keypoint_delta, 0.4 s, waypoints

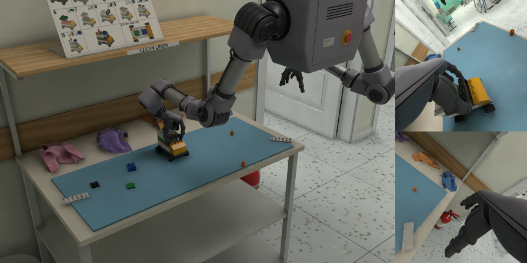R 415 697 1848, 0 100 0, -61 0 80, 96, tips 15 -12 123, 26 105 124, 5 106 125, -16 106 122, -40 102 103. L -111 835 1632, 0 100 -1, -73 -1 -69, 38, tips 15 -11 124, 24 -82 125, 5 -45 63, -12 -43 56, -28 -40 51. Base. Camera 935, -1 44 90, 100 1 0

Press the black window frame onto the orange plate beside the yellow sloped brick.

R500501499 L500502501511500508489500488t505470494i497529494m500500501r500500500l500500500 B500499500
